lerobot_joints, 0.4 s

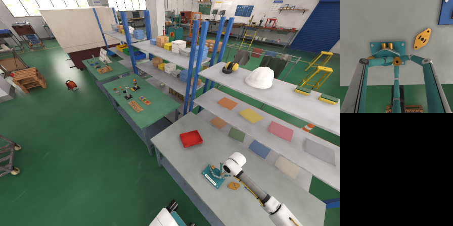R joints 82 29 -92 106 81 -86 -157, 544 -36 976, 0 0 -100, -58 -82 0, 22, tips 0 -16 198, 18 8 199, -14 9 199. Torso joints 458. Base. Camera 38 51 1986, 50 50 -71, 71 -71 0
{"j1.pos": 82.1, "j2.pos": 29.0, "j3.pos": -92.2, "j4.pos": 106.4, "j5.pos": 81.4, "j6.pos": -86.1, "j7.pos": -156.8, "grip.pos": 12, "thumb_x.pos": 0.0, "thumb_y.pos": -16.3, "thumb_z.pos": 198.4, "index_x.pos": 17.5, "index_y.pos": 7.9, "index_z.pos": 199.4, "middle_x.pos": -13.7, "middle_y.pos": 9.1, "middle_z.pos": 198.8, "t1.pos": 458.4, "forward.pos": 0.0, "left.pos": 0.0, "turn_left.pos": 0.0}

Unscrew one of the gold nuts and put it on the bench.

{"j1.pos": 84.2, "j2.pos": 30.5, "j3.pos": -90.0, "j4.pos": 108.7, "j5.pos": 84.0, "j6.pos": -88.6, "j7.pos": -150.0, "grip.pos": 4, "thumb_x.pos": 0.0, "thumb_y.pos": -5.3, "thumb_z.pos": 195.4, "index_x.pos": -1.4, "index_y.pos": 1.2, "index_z.pos": 192.4, "middle_x.pos": 2.2, "middle_y.pos": 0.6, "middle_z.pos": 193.2, "t1.pos": 458.4, "forward.pos": 0.0, "left.pos": 0.0, "turn_left.pos": 0.0}
